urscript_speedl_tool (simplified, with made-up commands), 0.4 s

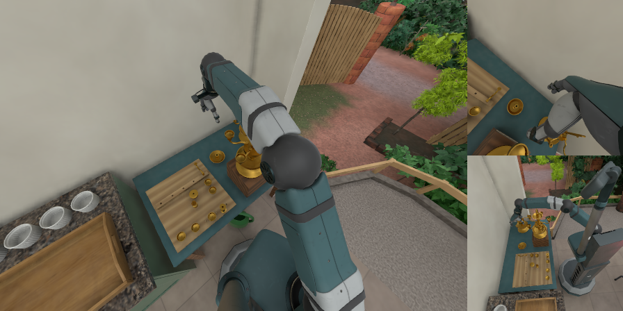R -91 461 515, 19 97 -15, -54 23 81, 96, tips 15 4 124, 23 119 118, 4 122 122. Base. Head 40 56. Camera 895, 0 83 56, 100 0 0

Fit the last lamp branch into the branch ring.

speedl(in_tool([0.083, 0.056, 0.165, 0.00, -0.02, -0.09]), a=5)
rq_move(0)
set_thumb([0.000, 0.000, 0.000])
set_index([0.000, 0.000, 0.000])
set_middle([0.000, 0.000, 0.000])
set_base([0.000, 0.000, 0.000])
set_head([0.00, 0.00])
